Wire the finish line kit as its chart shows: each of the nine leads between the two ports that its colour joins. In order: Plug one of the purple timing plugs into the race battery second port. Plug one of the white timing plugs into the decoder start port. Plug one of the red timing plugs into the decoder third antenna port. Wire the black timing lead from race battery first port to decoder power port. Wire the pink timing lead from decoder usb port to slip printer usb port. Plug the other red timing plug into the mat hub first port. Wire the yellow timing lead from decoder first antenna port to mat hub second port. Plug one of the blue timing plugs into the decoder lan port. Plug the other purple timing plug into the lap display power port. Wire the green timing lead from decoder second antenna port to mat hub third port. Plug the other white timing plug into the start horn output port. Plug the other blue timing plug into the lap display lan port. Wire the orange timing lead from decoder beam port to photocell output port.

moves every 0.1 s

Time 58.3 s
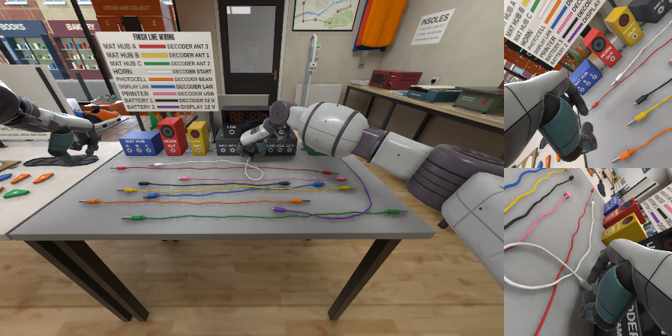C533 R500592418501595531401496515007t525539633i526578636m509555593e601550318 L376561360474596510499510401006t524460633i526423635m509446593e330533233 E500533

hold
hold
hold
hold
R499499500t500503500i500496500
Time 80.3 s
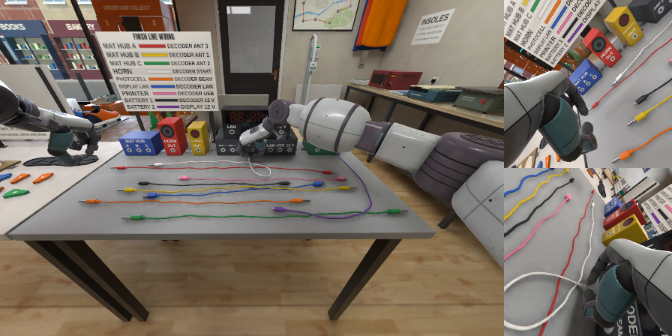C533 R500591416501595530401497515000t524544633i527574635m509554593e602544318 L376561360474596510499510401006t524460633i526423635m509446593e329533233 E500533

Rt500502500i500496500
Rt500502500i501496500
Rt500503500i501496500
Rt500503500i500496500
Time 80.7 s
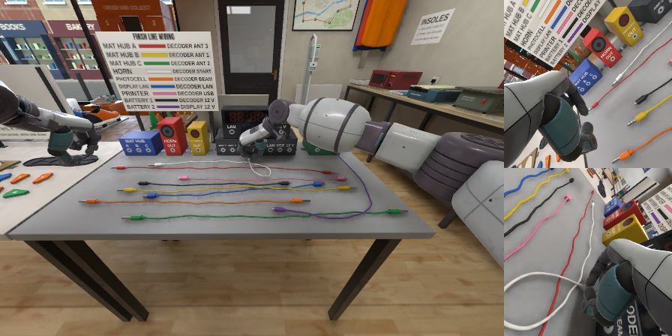C533 R500591416501595530401497515000t524547633i528570635m509554593e602543318 L376561360474596510499510401006t524460633i526423635m509446593e329533233 E500533

Rt500504500i500496500
Rt500504500i500496500
Rt500501499i500498499
Rt501503498i501497498m500499496
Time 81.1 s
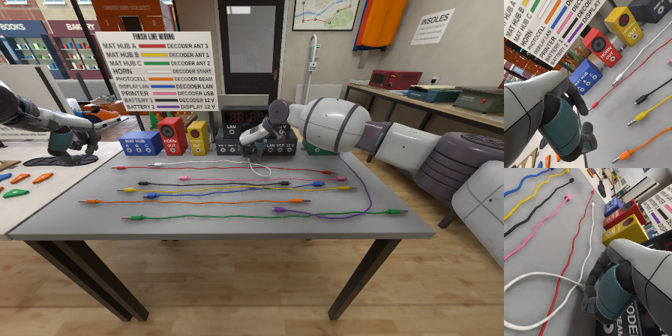C533 R500591416501595530401497515000t524549633i528566635m509554592e602543318 L376561360474596510499510401006t524460633i526423635m509446593e329533233 E500533

Rt500502499i500498499
R501500501m500500496
Rm500500497
R501501502m500501497
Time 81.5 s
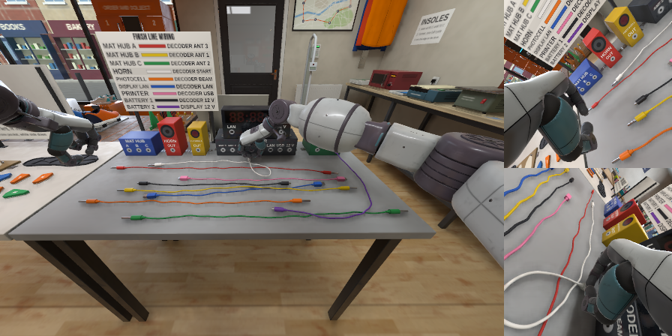C533 R500591417501595530401497515000t524550633i528566635m509554587e602544318 L376561360474596510499510401006t524460633i526423635m509446593e329533233 E500533

R501501503
R501501506
R500500509
R500500510
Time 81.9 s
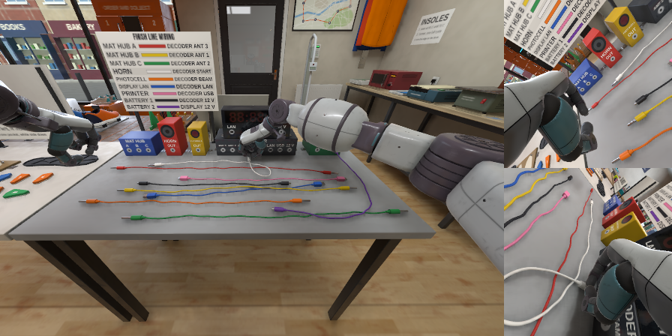C533 R500591419501595530401496515000t524550633i528566635m509555586e601544319 L376560360474596510499510401006t524460633i526423635m509446593e329533233 E500533

R500500510
R500500510
R500500510
R500500510500500500500
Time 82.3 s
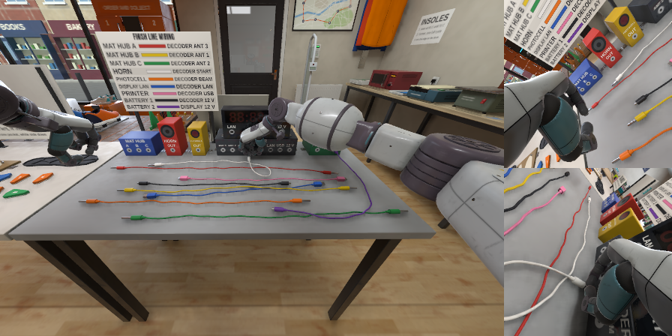C533 R500591424501595530401497514000t524550633i528566635m509555586e597545320 L376561360474596510499510401006t524460633i526423635m509446593e329533233 E500533

R500500509
R500500506
R500500505
hold
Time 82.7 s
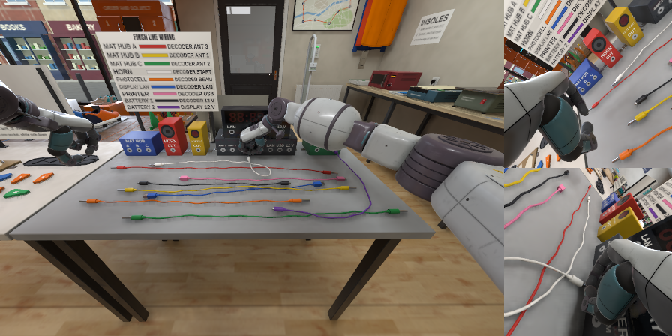C533 R500591425501595531401497513000t524550633i528566635m509554585e595546321 L376560360474596510499510401006t524460633i526423635m509446593e329533233 E500533

Rt500501499
R501500500e501495500
R501500497
R500500497
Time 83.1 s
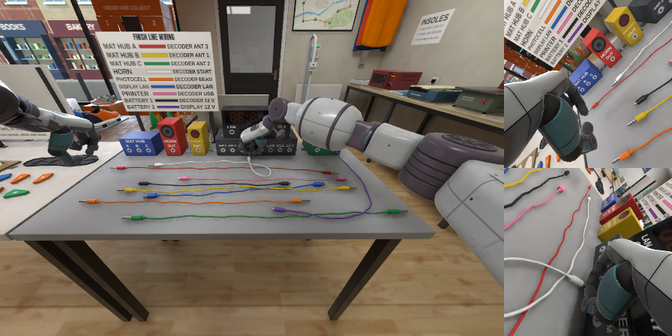C533 R500591424501595531401496514000t524549633i528566635m509554585e596545320 L376561360474596510499510401006t524460633i526423635m509446593e329533233 E500533

hold
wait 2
Ri500500499
R500500499t501498500i500503500m500500503
Rt500494500i499507500m500500506
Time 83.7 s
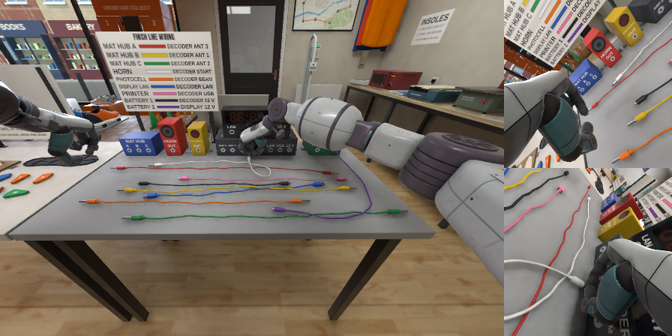C533 R500591424501595530401497515000t524548633i528568635m509554587e596545320 L376561360474596510499510401006t524460633i526423635m509446593e329533233 E500533

Rt500492500i499508500m500500507
hold
Rt500497500
hold
Rm499500500
R500499500
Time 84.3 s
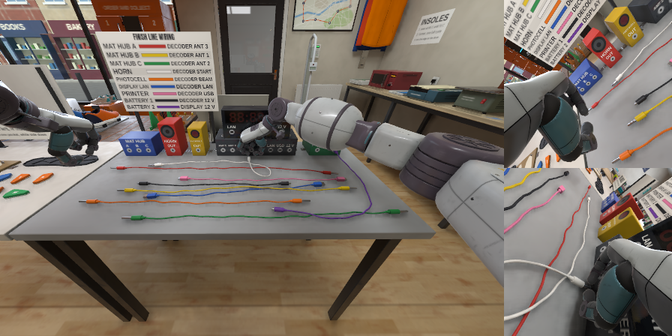C533 R500591424501595530401497515003t524541633i527575635m509554593e597545320 L376561360474596510499510401006t524460633i526423635m509446593e329533233 E500533

R500499499
R500496499
R500492498
R500486498501500500500t500498500i499502500
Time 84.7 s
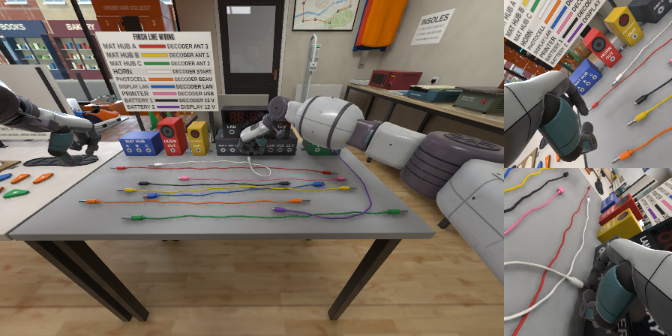C533 R500589423501595530401497515003t524541633i527575635m508554593e597544320 L376561360474596510499510401006t524460633i526423635m509446593e329533233 E500533

R500481499504500500500
R500478499507500500500i500502500
R501478497510501500500e516487493
R500478494512501500500e520486491
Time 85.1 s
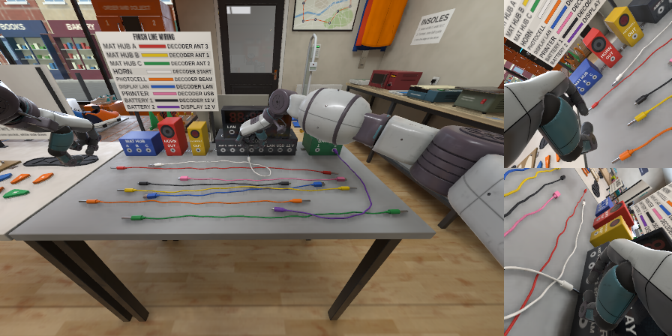C533 R500581423502592539401495515006t524539633i526577635m508554593e601540318 L376561360474596510499510401006t524460633i526423635m509446593e329533233 E500533

R500477492513500500500e521488490
R500485493511500500500e515493493
R500491497
hold
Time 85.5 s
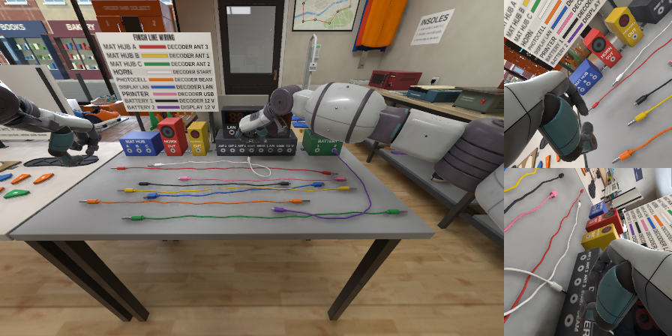C533 R500574421502585552401493515006t524539633i527577635m508554593e607536316 L376561360474596510499510401006t524460633i526423635m509446593e329533233 E500533

hold
hold
hold
R500506497496500500500
